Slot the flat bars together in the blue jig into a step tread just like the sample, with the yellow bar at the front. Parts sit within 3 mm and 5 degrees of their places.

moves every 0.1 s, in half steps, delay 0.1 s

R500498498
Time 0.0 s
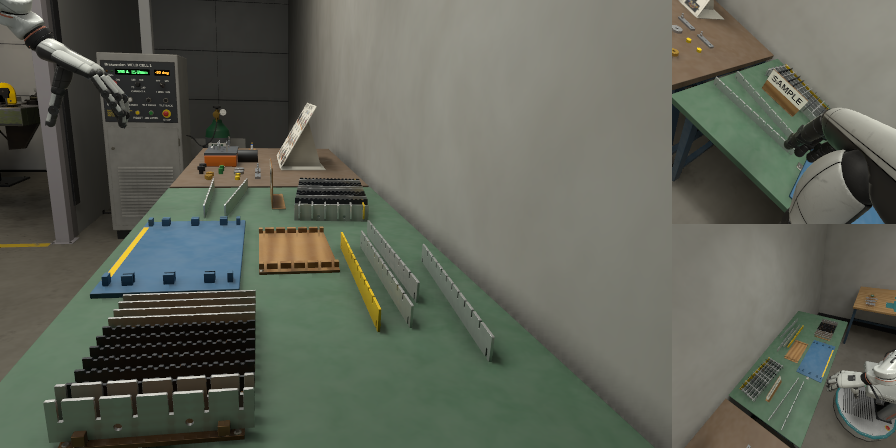C515 R344521571500600499594500534136t521485675i530648677m506649678r482650673l460647646e289431458

hold
Ri501500500m501500500r500485502l500497502
Ri503500500m502500500r501441491l502469509
Ri503500500m503500500r502417458l509424494
Rr503431425l510415454
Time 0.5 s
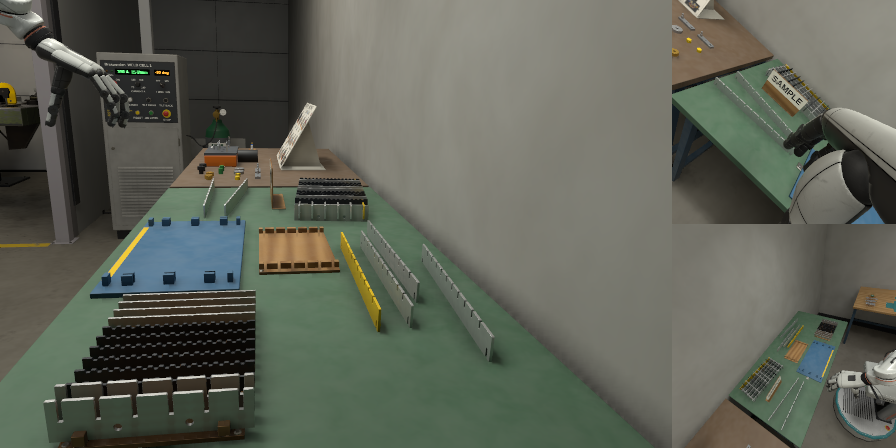C515 R344521571500600499594500534136t521485675i532648677m507649678r483606670l462625654e289431458

Rr502470435l506447436
R502500498r501494467l501487452
Rr501500492l500501479
Ri501498501r501500497l501501493
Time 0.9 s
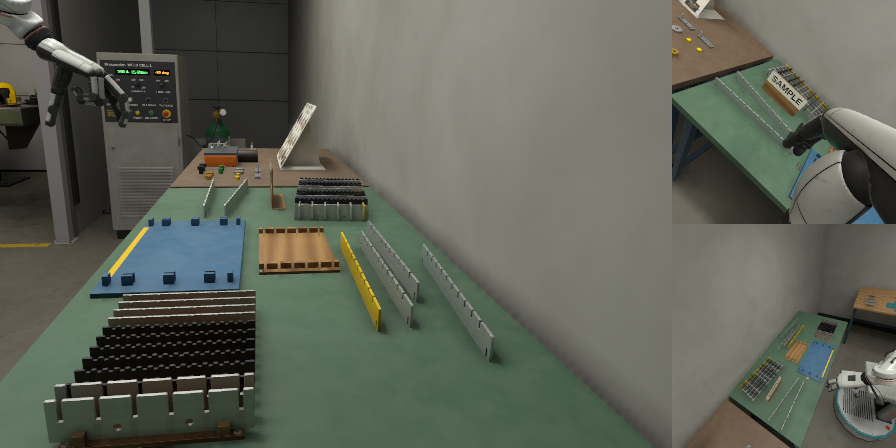C515 R344521571500600499594500534136t521484675i533648677m509649678r485557596l469555591e289431458

R505500491500502500500t500506501i501491501m500494500l501500496
R513500481500508500500t500511502i500486501m500488500
R526504465502516500500t500512501i500488500m500488500
R541508446502526500500t500512500i500490499m500488500
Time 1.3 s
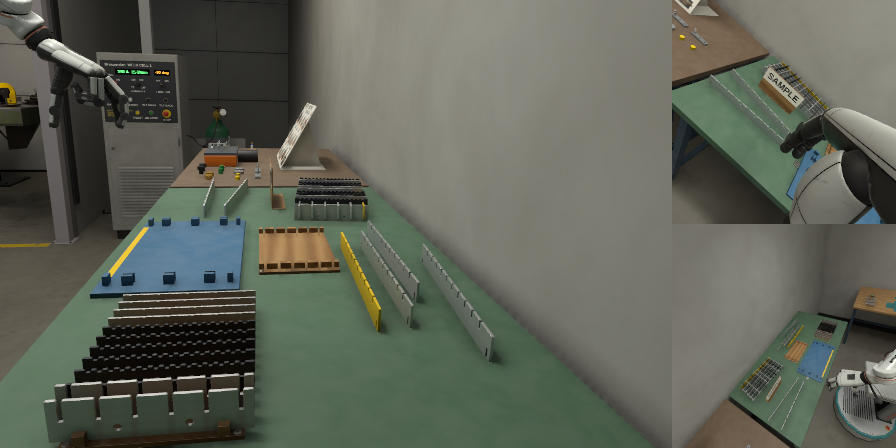C515 R346521569500600499595500530124t522493677i533636678m509640678r486557594l470555585e289431458

R555510429500532500500t500510500i500489500m500488500
R561512422500536498500t500511500i500488500m500488500
R564514416498538498500t500512500i500487500m500488500
R566514413498538498500t500510500i500488500m500488500
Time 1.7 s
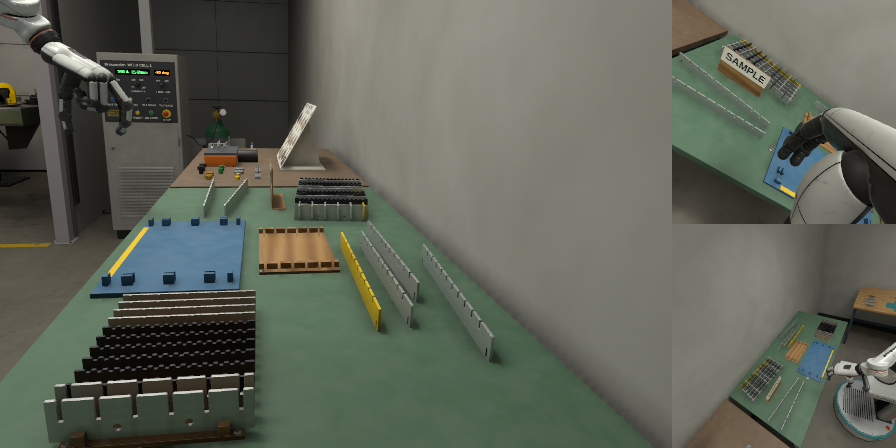C515 R358524554500600501600500506095t522507677i534621678m509625678r486557594l470555585e287432455

R570514411497538496500t500510500i500488500m500488500
R568512411497536496500t500510500i500488500m500488500
R566514411497536496500t500510500i500488500m500488500
R566514411497536496500t500510500i500488500m500488500
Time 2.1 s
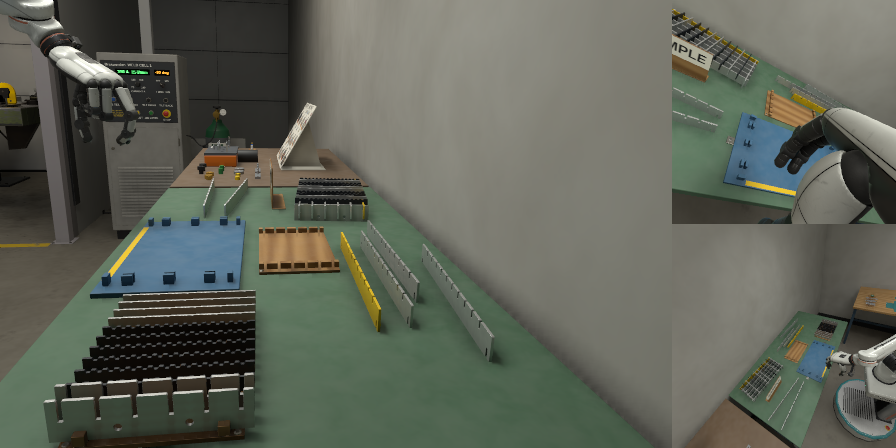C515 R372527535500600501598500479066t522520677i534606678m509609678r486557594l470555585e283432455

R565514409497536496500t500510500i500488500m500488500
R565514407497534496500t500510500i500488500m500488500
R563514408495532497500t500511500i500487500m500488500
R563514408495532497500t500511500i500494500m500488500
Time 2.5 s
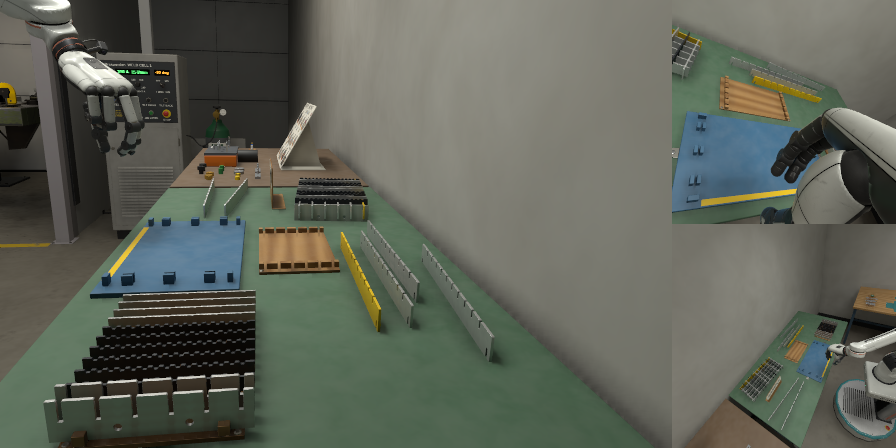C515 R386530516501600501589500455038t522532677i534590678m509594678r486557594l470555585e282432458

R563514406495532497500t500512500i500495500m500494500
R561514406495530497500t500512500m500496500
R558514404497528496500t500504499i500496499m500497499l500501499
R558514404497528496500t501511496i499493497m500492497r500501497l501501497
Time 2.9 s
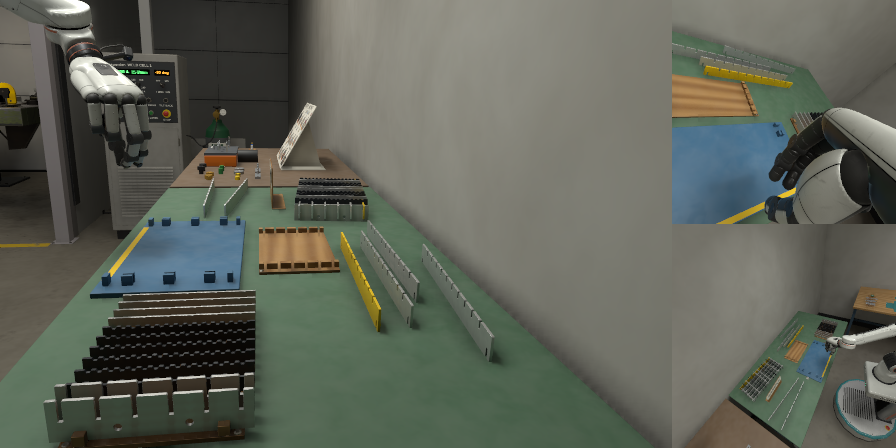C515 R399533496501600499577499436016t522547677i534583678m509585678r486557594l470555585e286431464

R556514403495528497500t500503499i500499499m500499499r499500500l501500500
R556514403495526497500t500508498i499498499m500498499r500500498l501500498
R554512401495524497500t500511497i499497499m500497498r500500496l500500496
R552512402495524497500t501513496i499495499m500494498l501500496
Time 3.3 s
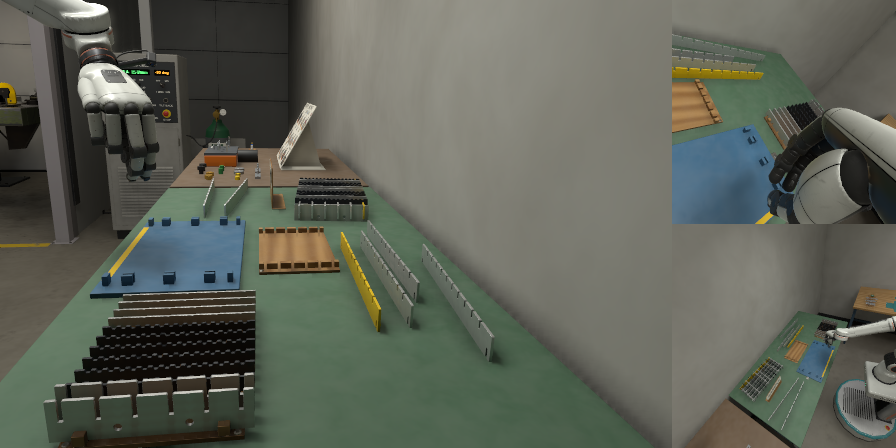C515 R411536475501600499563498423004t522554675i533579676m509581676r486557592l470556583e294431468

R550514402495524497500t501507498m500497499r500500496l501501496
R550514402497522496500t499489504i501506502m500506503r500500503l500500503
R547514398497520496500t499488504r499501505l500499505
R545512399495520497500l500499505
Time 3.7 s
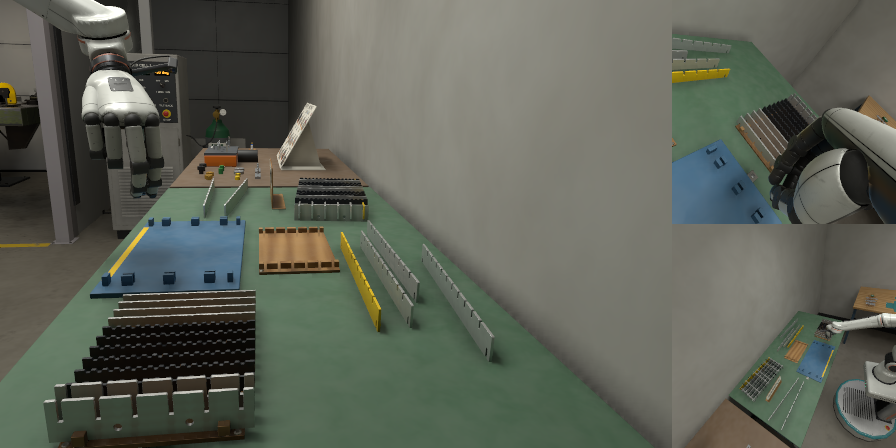C515 R422539454501600498549498413002t522556675i533580677m509580676r486557590l470556581e305432470

R543512399495518497500r500500503
R543514397496518499500
R541514397498516498500
R541514399498514498500
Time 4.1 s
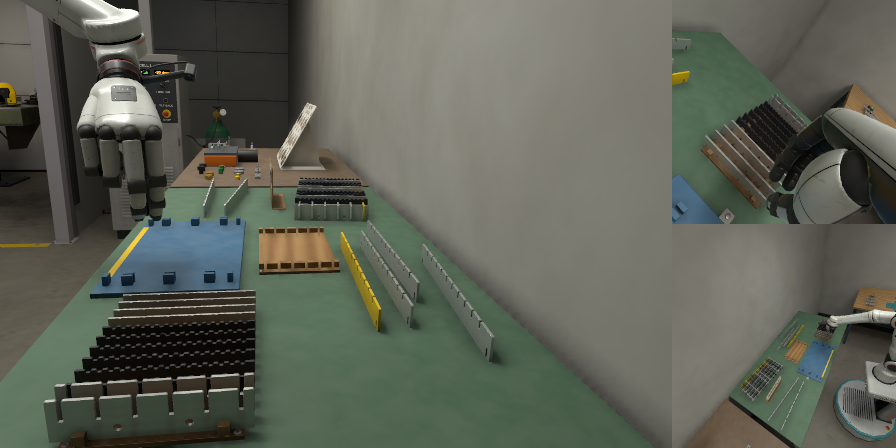C515 R431542432501600497537497407012t521550676i533583678m509583678r486557594l470555585e318435467

R539512398495514497500
R538512396495514497500
R537512396498512498500
R535514396498512498500
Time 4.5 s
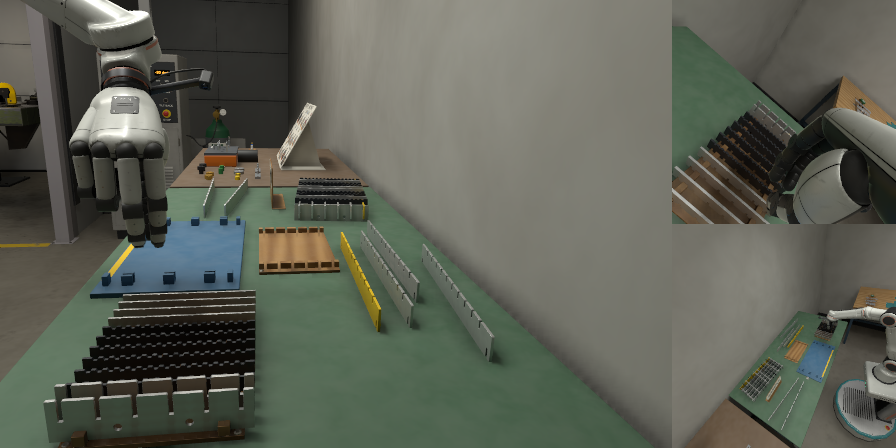C515 R439546410501600497527497404012t521550676i533583678m509583678r486557594l470555585e330440461

R534514394495510497500
R534514394495508497500
R533512397498508498500
R532512395498508498500
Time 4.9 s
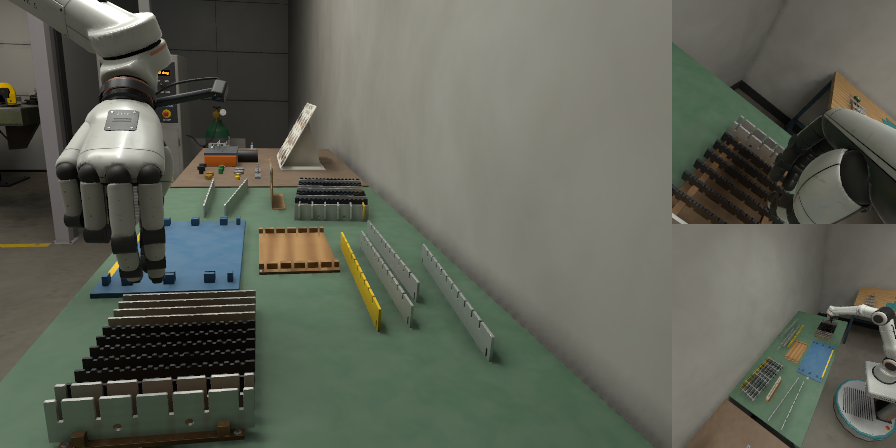C515 R446549387500600496521496402012t521550676i533583678m509583678r486557594l470555585e341447452

R532512395497506496500
R529514397497504496500
R525516410498504498500
R521516425
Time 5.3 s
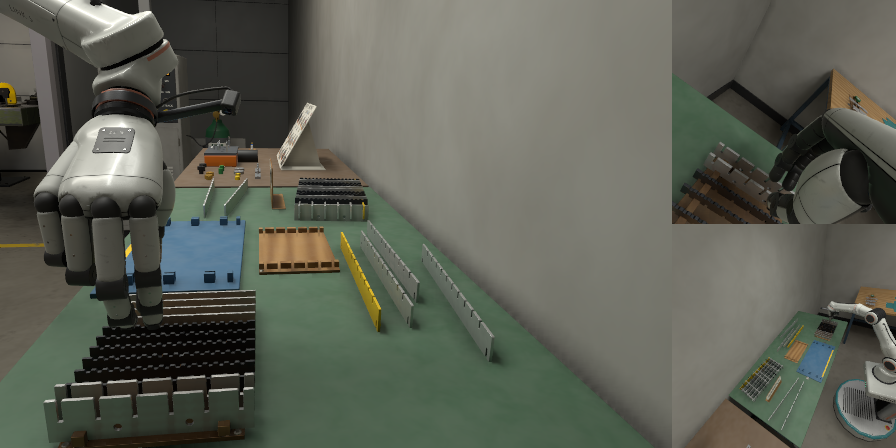C515 R453552365500600497516497401012t521550676i533583678m509583678r486557594l470555585e351458442

R516516451495502497500
R507514472
R502510487
hold
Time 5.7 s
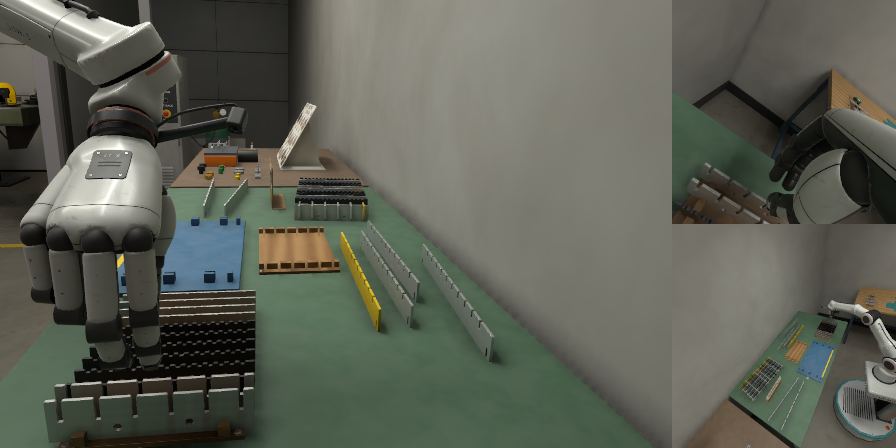C515 R456556355500600496515496401012t521550676i533583678m509583678r486557594l470555585e356467436

hold
hold
hold
hold
R496496503
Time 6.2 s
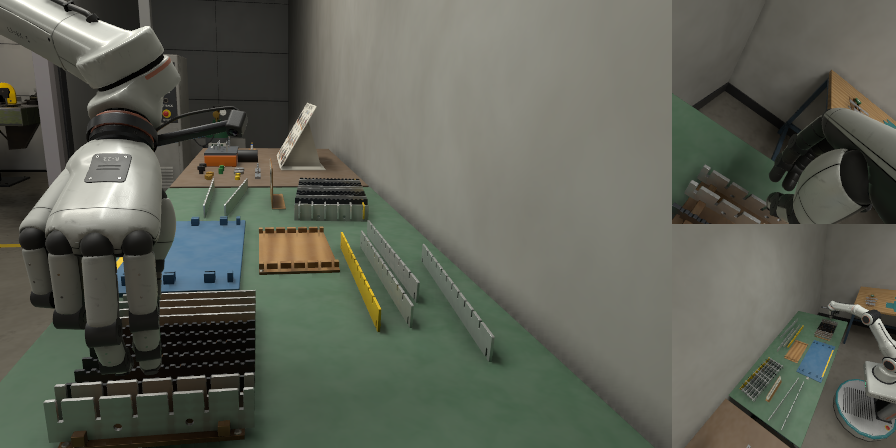C515 R456556355501600495515495401012t521550676i533583678m509583678r486557594l470555585e356467435

hold
hold
hold
R494510501
R492524499
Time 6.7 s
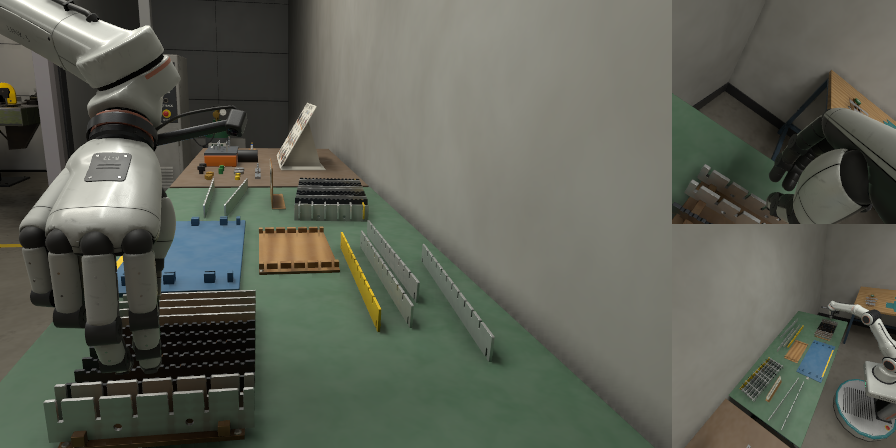C515 R456556355501600495515495401012t521550676i533583678m509583678r486557594l470555585e356467436

R492536499
R496536499500498500500
R498532500
R498524500500500500500
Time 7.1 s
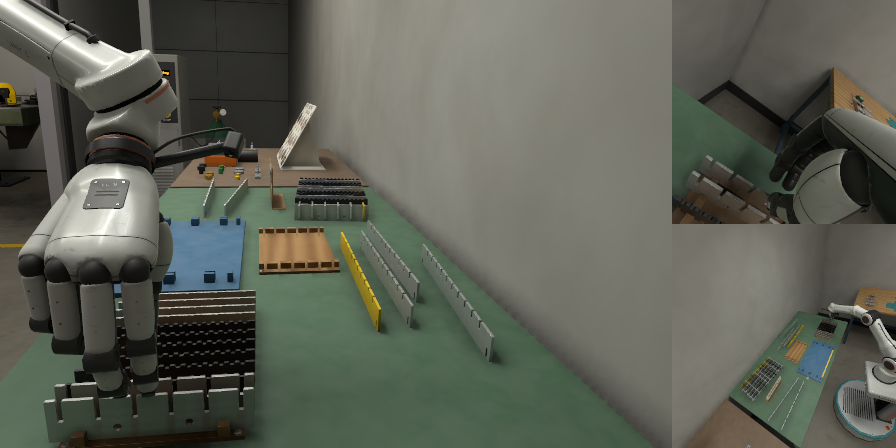C515 R455563355501600495515495401012t521550676i533583678m509583678r486557594l470555585e357468435

R498520502
R498516500
R498512500
R498508500t500502500i500498500m500498500
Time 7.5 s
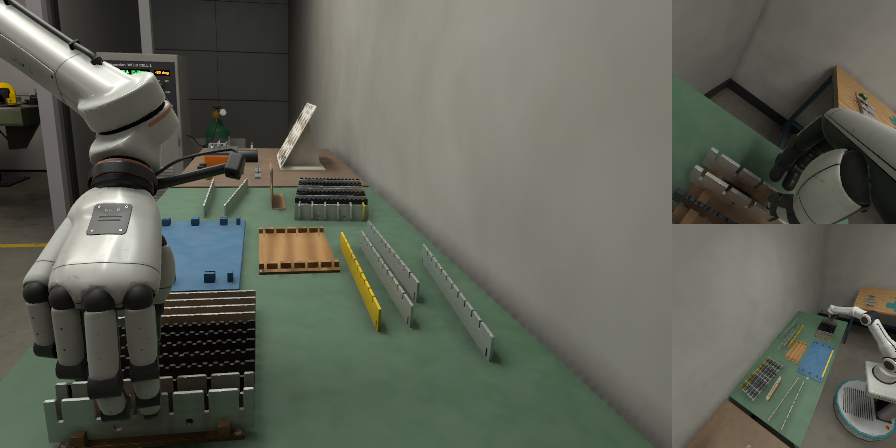C515 R455569355500600495515495401012t521550676i533583678m509583678r486557594l470555585e358470434

R497502505t500505500i500496500m500496500
R495498509i500496500m500496500
Rt500504500i500495500m500495500
Rt500504500i500495500m500495500
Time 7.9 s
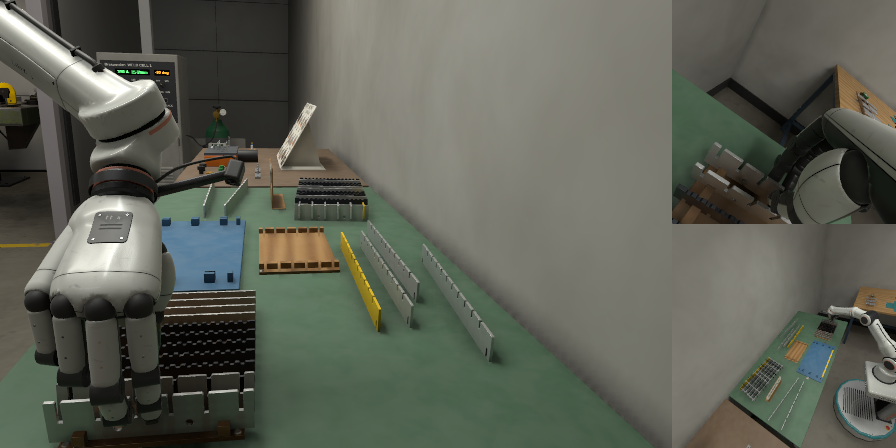C515 R455570355501600495515495401004t522554676i533580678m509580678r486557594l470555585e358470434

Rt500499500i500495500m500495500
Rt500504499i500499499m500499499r500500499
Rt501511496i499497498m500497497r500500496l500501497
Rt502518493i498495497m500495496l501501496
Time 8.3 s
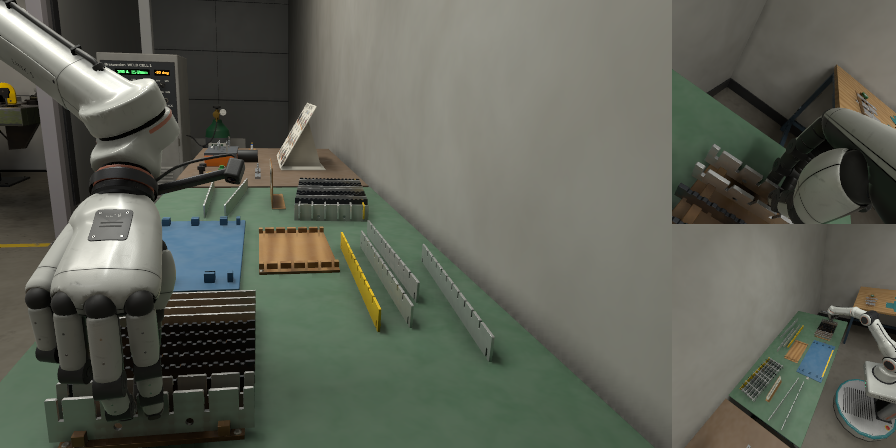C515 R455570356501600495515495401001t521553677i534576678m509576678r486557594l470555585e358470434

Ri498493497m499493496r500500496
Rt501515495i498492497r500500496l501501496
Rr500500496
Rm500493497r500501496l501501497
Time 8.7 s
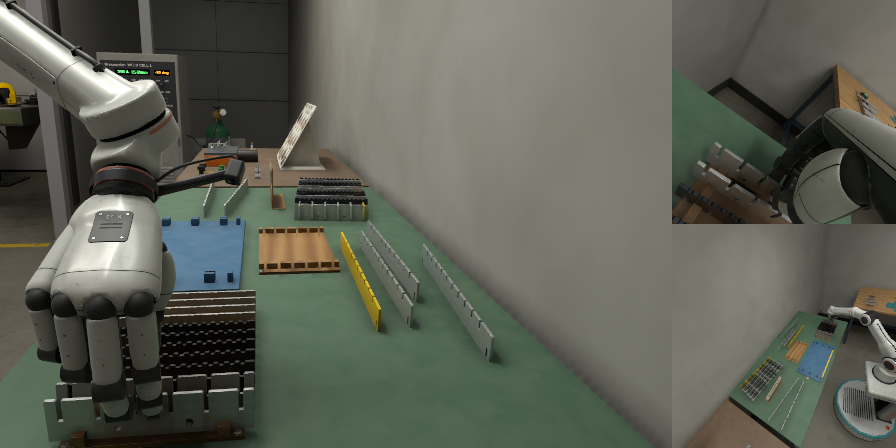C515 R455570356501600495515495401000t522557675i533577678m508577677r486557589l470556580e358470434

Rr500501496l500501497
hold
Rt502515495r499501496l500501497
hold
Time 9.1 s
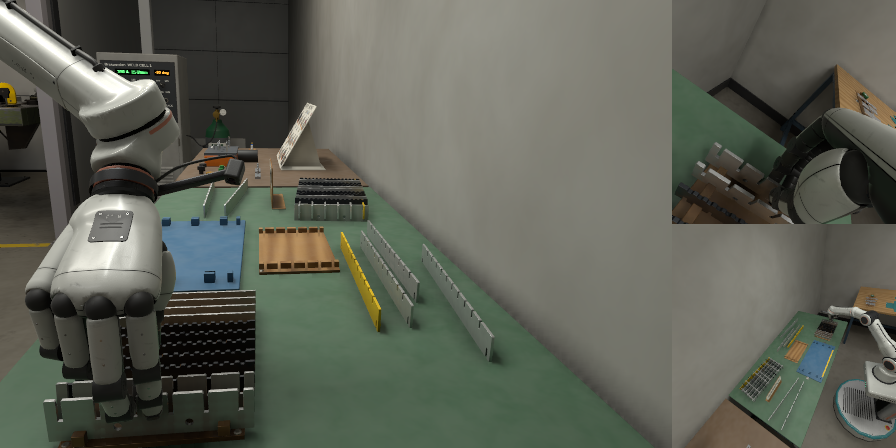C515 R455570356501600495515495401000t521557676i533577678m509577677r486558584l470558576e358470434

Rr499501497l500501497
hold
R498490502r500502498
R498476502
